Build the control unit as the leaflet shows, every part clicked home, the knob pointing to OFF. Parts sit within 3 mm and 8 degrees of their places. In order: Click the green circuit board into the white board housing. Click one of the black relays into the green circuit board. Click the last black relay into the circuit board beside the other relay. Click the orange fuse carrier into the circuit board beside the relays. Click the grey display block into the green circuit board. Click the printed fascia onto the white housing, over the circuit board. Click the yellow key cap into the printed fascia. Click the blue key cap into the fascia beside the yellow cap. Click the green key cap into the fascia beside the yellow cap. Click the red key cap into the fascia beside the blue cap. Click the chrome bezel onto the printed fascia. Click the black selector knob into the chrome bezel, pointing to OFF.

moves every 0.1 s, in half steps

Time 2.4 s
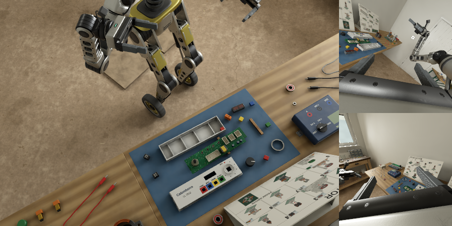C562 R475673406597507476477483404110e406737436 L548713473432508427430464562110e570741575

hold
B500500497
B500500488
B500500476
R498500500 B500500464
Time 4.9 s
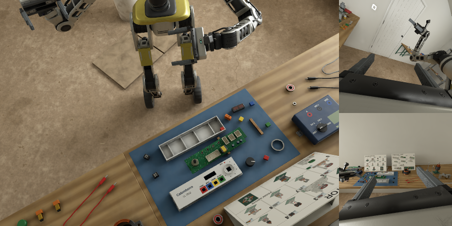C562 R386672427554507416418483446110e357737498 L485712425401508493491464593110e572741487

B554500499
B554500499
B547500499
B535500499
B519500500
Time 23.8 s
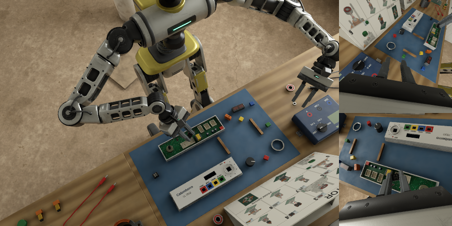C562 R504758358553582478452508413020e403713361 L603745381452564440422500563029e605723480

R560500547505442503500
R560502547504442503500
R560502547504442503500
R558504546504440503500
R555508544503440505500
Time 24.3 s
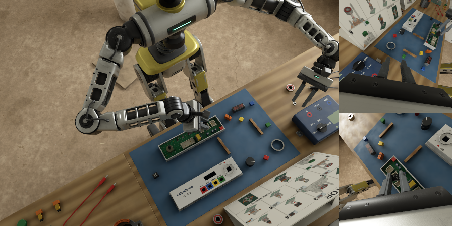C562 R520759371553584512504511401020e419715354 L604745381452564440422500563029e605723480

R547514538501442504500
R533520529502448502500
R513522515502458502500
R499518506500472502500
R498510502
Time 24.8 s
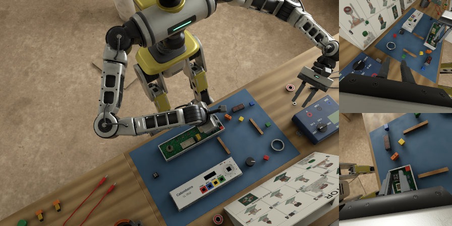C562 R527764377541585533544513411020e433718352 L604745381452564440422500563029e605723480

R500506500
hold
hold
hold
R498508500
R496516499
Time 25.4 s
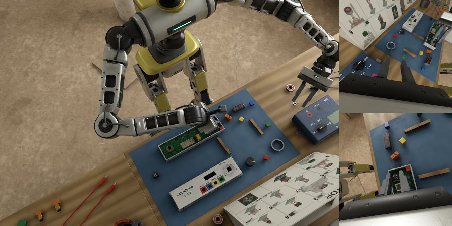C562 R527765377540585533545513412020e433719352 L604745381452564440422500563029e605723480

R503514496500500498500
R509504496501500496500
R507502497497496485500
R500502500495492473500
R496502499498500471500
